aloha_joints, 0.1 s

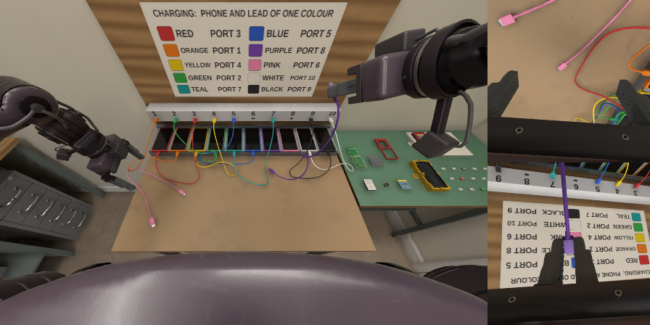R joints 147 71 -88 141 -81 14 150, 409 -177 465, 72 24 -65, -32 95 0, 11. L joints 103 83 -101 109 -83 14 34, 412 360 177, 3 -25 -97, 99 12 0, 110. Torso joints 736. Base. Head 0 55. Camera 126 1 636, 57 0 -82, 0 -100 0
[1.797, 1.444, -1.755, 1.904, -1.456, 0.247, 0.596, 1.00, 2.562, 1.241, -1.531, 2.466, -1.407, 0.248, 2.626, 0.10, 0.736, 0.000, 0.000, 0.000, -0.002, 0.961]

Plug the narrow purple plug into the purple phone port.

[1.854, 1.442, -1.818, 1.904, -1.446, 0.251, 0.598, 1.00, 2.620, 1.256, -1.462, 2.397, -1.347, 0.321, 2.542, 0.00, 0.737, 0.000, 0.000, 0.000, -0.002, 0.961]
